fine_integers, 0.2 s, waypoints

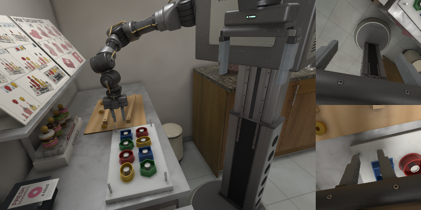R 414 -421 88, 0 0 -100, -89 47 0, 34. L 321 137 396, 0 0 -100, 0 -100 0, 110. Base. Camera 681 302 506, -52 -73 -44, -79 61 -8
41393,-42070,8794,-16237,26871,38,3365,32142,13730,39606,-31407,-8,13,11000,0,0,0

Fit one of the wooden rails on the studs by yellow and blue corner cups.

40268,-47974,8811,-16209,26875,19,3365,32137,13773,39592,-31407,-10,9,11000,0,-1,3
